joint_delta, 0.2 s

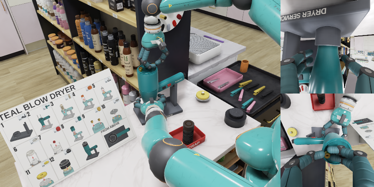R joints 113 69 -102 75 -66 83 151, 549 -330 247, 1 1 -100, 59 81 1, 8, tips 0 -14 130, 12 8 129, -12 14 131. L joints 92 -3 -103 44 -39 -10 52, 571 -312 84, 50 -80 -34, 85 53 0, 74, tips 0 46 145, 12 -45 147, -12 -45 147. Torso joints 476. Base. Camera 197 410 735, 40 -69 -60, -89 -45 -8

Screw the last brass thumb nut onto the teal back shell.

R479506537502479516206507t500497500i500503500m500503500 L500500500500499500500501t500500500i500500500m500500500 B500500500
